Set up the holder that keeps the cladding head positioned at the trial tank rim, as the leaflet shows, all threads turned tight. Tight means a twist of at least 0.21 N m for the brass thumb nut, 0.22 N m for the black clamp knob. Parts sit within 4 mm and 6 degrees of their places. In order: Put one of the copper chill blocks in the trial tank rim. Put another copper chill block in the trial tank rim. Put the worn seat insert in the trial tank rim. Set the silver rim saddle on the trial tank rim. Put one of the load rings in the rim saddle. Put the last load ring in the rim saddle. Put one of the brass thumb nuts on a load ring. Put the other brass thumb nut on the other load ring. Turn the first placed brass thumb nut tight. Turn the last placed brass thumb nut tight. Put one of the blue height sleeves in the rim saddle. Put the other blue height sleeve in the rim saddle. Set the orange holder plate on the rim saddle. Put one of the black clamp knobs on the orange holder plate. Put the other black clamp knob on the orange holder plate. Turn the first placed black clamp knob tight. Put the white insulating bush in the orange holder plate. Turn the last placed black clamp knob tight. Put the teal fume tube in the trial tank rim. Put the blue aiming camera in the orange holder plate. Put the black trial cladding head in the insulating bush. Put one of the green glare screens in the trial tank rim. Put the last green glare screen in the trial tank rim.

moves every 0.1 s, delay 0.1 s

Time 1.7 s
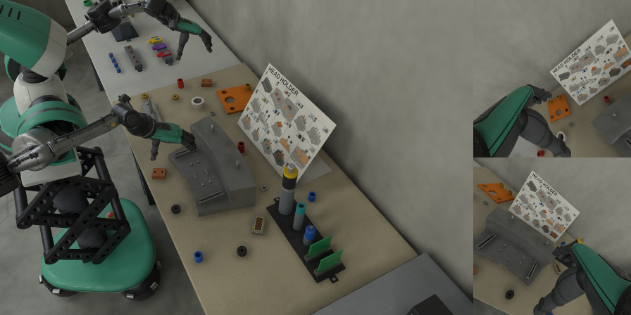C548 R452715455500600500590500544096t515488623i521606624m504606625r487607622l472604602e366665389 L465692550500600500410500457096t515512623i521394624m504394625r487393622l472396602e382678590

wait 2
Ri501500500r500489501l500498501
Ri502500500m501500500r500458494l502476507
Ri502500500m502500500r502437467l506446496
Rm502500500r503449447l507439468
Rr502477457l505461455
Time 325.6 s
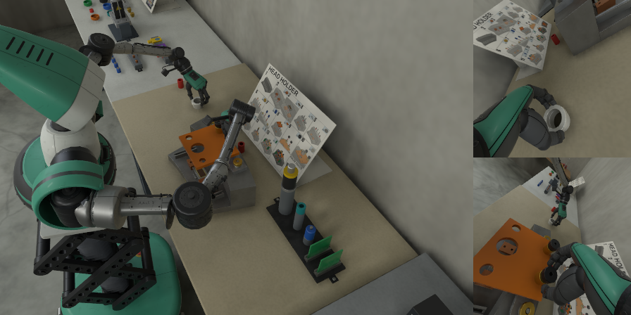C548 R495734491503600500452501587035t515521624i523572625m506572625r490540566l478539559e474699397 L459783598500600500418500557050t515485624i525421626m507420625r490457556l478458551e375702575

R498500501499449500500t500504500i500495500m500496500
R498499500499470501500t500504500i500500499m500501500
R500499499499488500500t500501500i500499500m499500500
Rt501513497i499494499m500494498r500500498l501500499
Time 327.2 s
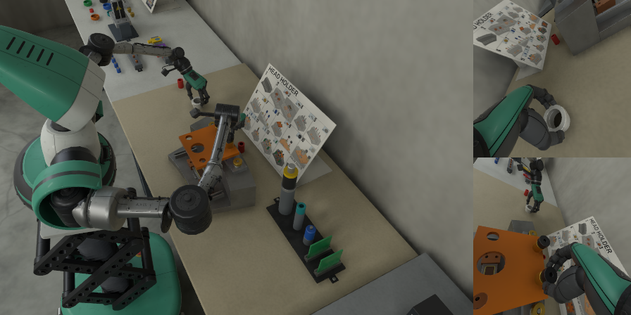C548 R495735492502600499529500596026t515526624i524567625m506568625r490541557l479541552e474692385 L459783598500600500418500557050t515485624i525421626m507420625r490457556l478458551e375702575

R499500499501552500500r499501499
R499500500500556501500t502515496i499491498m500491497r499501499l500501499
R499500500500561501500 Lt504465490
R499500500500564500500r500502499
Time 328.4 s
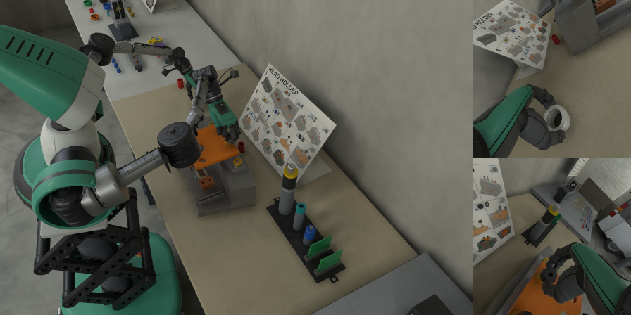C548 R495735492502600500553499415028t516526624i524568625m506569625r490543556l478542551e464683430 L459783598500600500418500557050t516485624i525421626m507420625r490457556l478458551e375702575

R499500499500457500500t500499500i500502500m500502500
R500500499499440500500t499498500i500502500m500502500
R499499499499435500500t500497500i500503500m500503500
R500499499500435500500t500497500
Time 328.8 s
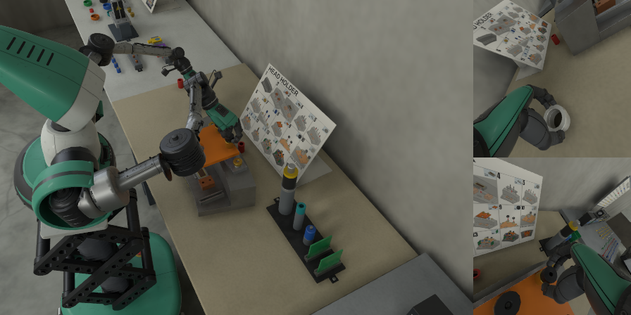C548 R495735492502600499595498470033t516523624i525571625m506571625r490543556l478542551e469679414 L459783598500600500418500557050t516485624i525421626m507420625r490457556l478458551e375703575

R500499499500436500500t500498500i500502500r500499502l500499501
R500499499500436500500r500496504l501497503
R500499500500436500500t499499500i499501500r500499505l500499504
R501499500501440500500m501501500r500499503l500499503e502515458
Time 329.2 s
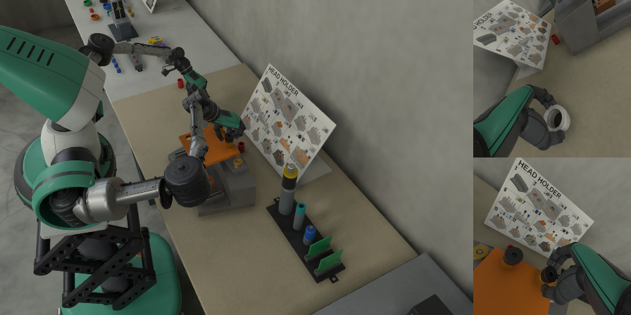C548 R494735492502600499583499555036t516521624i524573625m506573625r490540559l478540553e473683392 L459783598500600500418500557050t516485624i525421626m507420625r490457556l478458551e375703575

R501499499501445500500r500501505l501499505
R501499499501449500500t500499500
R502500500500450501500l501500504
R502500501500451501500r500500502l500500502
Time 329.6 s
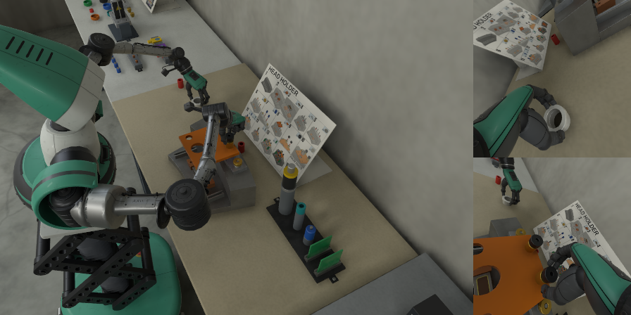C548 R494735491503600499524501597038t515521624i524573625m507573625r490541564l479539558e473690385 L459783597500600500418500557050t516485624i525421626m507420625r490457556l478458551e375702575

R502500501500448501500e503532520
R501501500500443501500t500501500i500499500m500499500r500499502
R500501500500439501500t500505500i500495500m500495500r500499501
R500500501500437500500
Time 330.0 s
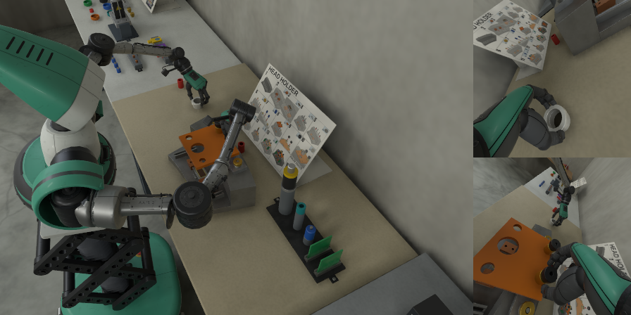C548 R495735491502600500450502587035t515522624i524572625m507572625r490540566l479539560e474700398 L459783597500600500418500557050t516485624i525421626m507420625r490457556l478458551e375702575

R499499501500451500500t500504500i500495500m500495500
R499499501500473500500t500504500i500499500m500501500
R500500499499507500500t501508498i500496499m500497499r500500499l500500499e502497494
R500500499499538500500t501519495i499492498m499492497r500500497l501501498
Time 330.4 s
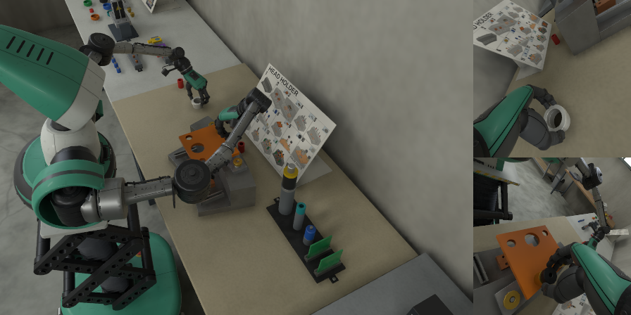C548 R495735492502600501420501560029t515525624i524569625m507569625r490540566l478539559e473699410 L459783598500600500418500557050t516485624i525421626m507420625r490457556l478458551e375702575

R500500498500556500500t502526491i498487496m499487495l501500497
R499499499501560500500t503523493m499489496r500500497l501501497e503495443
R499499499502558500500i498486496m500488496r500500497
R499499500502555500500r500500497l501500498
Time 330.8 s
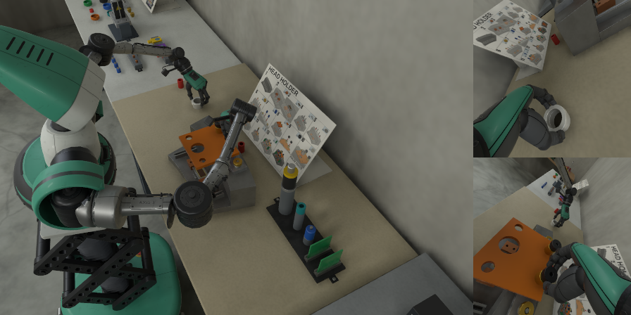C548 R495735491502600499486501599026t514527624i524568625m506568625r490540562l479540556e474697389 L459783597500600500418500557050t516485624i525421626m507420625r490457556l478458551e375702575

R499498500501553501500t504520494i499487497m500490497r500500497l500500498
R499499500501552501500t504519495i498488497l500500498
R499499500501552500500t504517495i498489497m500491497r500501497l500500498
R498499500500554499500t503516496i498490497l500501498
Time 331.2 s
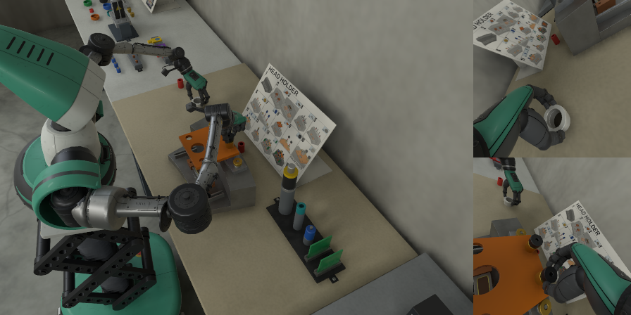C548 R495735491501600500555500584026t515527624i524568625m506568625r490540559l479540553e474690386 L459783598500600500418500557050t516485624i525421626m507420625r490457556l478458551e375702575

R498499501500559500500t502514496m500492497r500501498
R499499501500563500500l500501499
R499499501500565499500t502513497i498490498r499501499l500501499e495491554
R499499501500565499500m500493498
